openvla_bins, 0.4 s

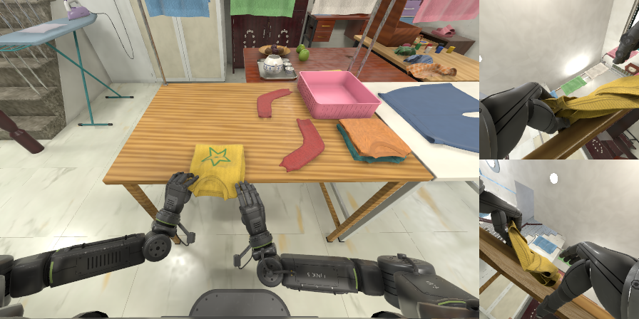R 2 118 539, -33 -50 80, -9 -83 -56, 81, tips 13 -10 103, 17 89 104, 3 90 106, -10 90 102, -23 88 86. L -142 61 548, 33 -50 80, -9 83 55, 2, tips 13 -27 105, 18 -43 106, 1 -42 107, -11 -39 103, -24 -54 91. Base. Head 0 48. Camera 1247, 0 -67 -74

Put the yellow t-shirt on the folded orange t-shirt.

126 123 132 128 128 128 255 128 128 128 128 128 128 128 128 128 128 128 128 128 128 128 128 128 128 128 128 128 0 128 128 128 128 128 128 128 128 128 128 128 128 128 128 128 128 128 128 128 128
